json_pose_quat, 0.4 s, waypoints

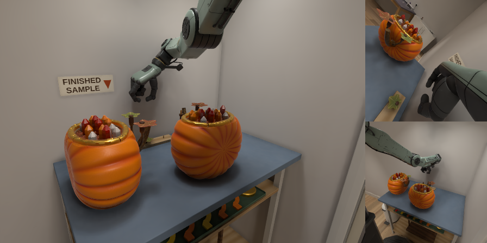R 708 -197 210, 18 2 -98, 16 99 5, 11, tips 23 35 129, 23 78 131, 8 52 89, -13 48 80. Base. Camera -13 336 414, 64 -70 -31, -74 -68 2
{"arm": {"position": [0.708, -0.197, 0.210], "rotation": [0.090, 0.081, 0.992, 0.019], "gripper": 0.011, "thumb": [0.023, 0.035, 0.129], "index": [0.023, 0.078, 0.131], "middle": [0.008, 0.052, 0.089], "ring": [-0.013, 0.048, 0.080]}, "base": [0.000, 0.000, 0.000]}

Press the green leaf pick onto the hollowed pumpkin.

{"arm": {"position": [0.708, -0.197, 0.103], "ring": [-0.013, 0.049, 0.079]}}
